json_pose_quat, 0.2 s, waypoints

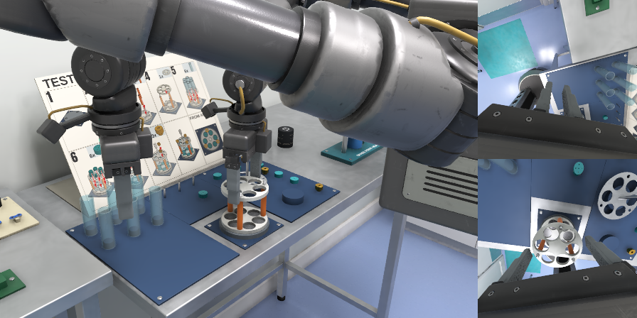R 417 59 77, 0 0 -100, 21 -98 0, 104. L 454 327 145, 0 0 -100, 79 -62 0, 21. Base. Camera -13 726 492, 51 -76 -42, -83 -56 1
{"right": {"position": [0.417, 0.059, 0.077], "rotation": [0.002, -0.994, -0.106, 0.002], "gripper": 0.104}, "left": {"position": [0.454, 0.327, 0.145], "rotation": [0.002, -0.899, -0.437, 0.001], "gripper": 0.021}, "base": [0.000, 0.000, 0.000]}

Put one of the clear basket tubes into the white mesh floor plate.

{"right": {"position": [0.423, 0.051, 0.097], "rotation": [0.000, -0.994, -0.108, 0.004]}, "left": {"position": [0.470, 0.302, 0.145], "rotation": [0.000, -0.899, -0.437, 0.000], "gripper": 0.025}, "base": [0.001, 0.000, 0.000]}
